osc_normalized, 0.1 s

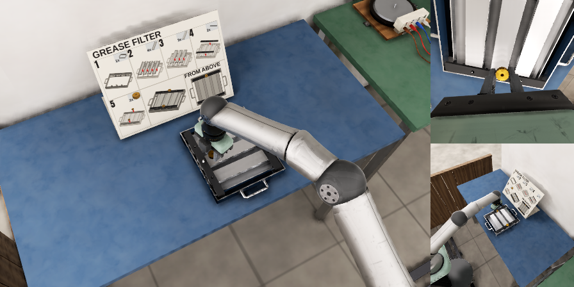R 700 142 70, 0 0 -100, -95 -32 0, 24. Base. Camera 194 423 1113, 44 -25 -86, -44 -90 3

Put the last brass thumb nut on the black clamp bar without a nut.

[0.005, 0.038, -0.003, 0.001, 0.002, 0.050, 1.00, 0.000, 0.000, 0.000]
